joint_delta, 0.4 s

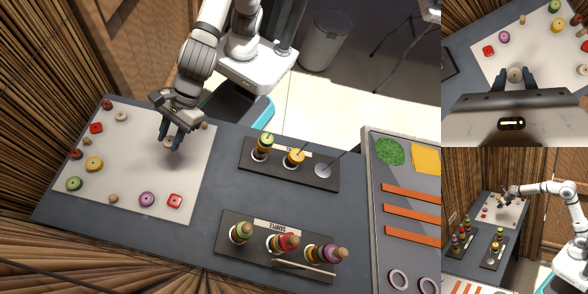R joints -18 22 92 -18 37 -149, 690 163 124, 53 -2 -85, -2 -100 1, 35. Torso joints 348. Camera 857 415 665, -39 -22 -89, -60 80 6

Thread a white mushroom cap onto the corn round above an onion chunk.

R408448519500537514498
